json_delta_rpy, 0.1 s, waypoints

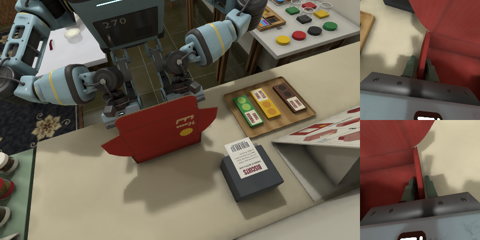R 597 -111 28, 63 -1 -77, 3 -100 4, 25. L 607 99 27, 63 3 -77, 2 -100 -2, 26. Base. Camera 913 -13 568, -53 11 -84, 33 94 -8

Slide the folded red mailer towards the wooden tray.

{"right": {"position": {"x": -18.9, "y": 0.7, "z": 36.9}, "rotation": {"roll": 0.1, "pitch": 7.0, "yaw": 1.0}, "grip": 0.28}, "left": {"position": {"x": -10.5, "y": -0.5, "z": 20.4}, "rotation": {"roll": 0.1, "pitch": -0.4, "yaw": -0.2}}, "base": {"forward": -0.1, "left": -0.2, "turn_left": 0.0}}
